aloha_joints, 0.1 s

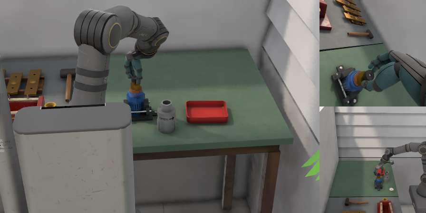R joints 39 10 9 109 40 47 -80, 461 -133 139, -2 0 -100, 91 42 -2, 32, tips 13 17 104, 20 62 106, 5 62 105. Torso joints 475. Base. Camera -970 -88 935, 84 -7 -53, -9 -100 -1
[0.682, 0.171, 0.151, 1.904, 0.693, 0.816, -1.392, 0.40, 0.013, 0.017, 0.104, 0.020, 0.062, 0.106, 0.005, 0.062, 0.105, 0.475, 0.000, 0.000, 0.000]

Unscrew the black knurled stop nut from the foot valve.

[0.572, 0.025, 0.139, 2.082, 0.448, 0.462, -0.677, 0.40, 0.013, 0.017, 0.104, 0.020, 0.062, 0.106, 0.005, 0.062, 0.105, 0.475, 0.000, 0.000, 0.000]
